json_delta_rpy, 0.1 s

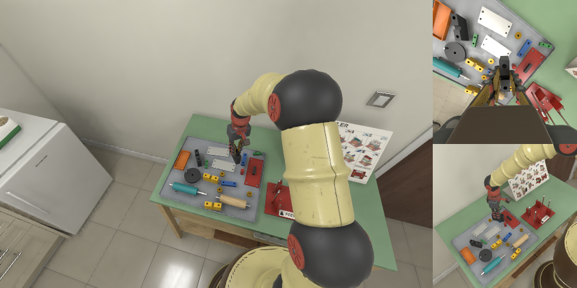R 608 58 198, 1 0 -100, 28 -96 0, 21. Base. Camera 55 188 972, 61 -4 -79, -6 -100 0

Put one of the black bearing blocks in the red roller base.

{"arm": {"position": {"x": -16.2, "y": -16.8, "z": 7.0}, "rotation": {"roll": 0.4, "pitch": 0.1, "yaw": -3.2}, "grip": 0.00}}
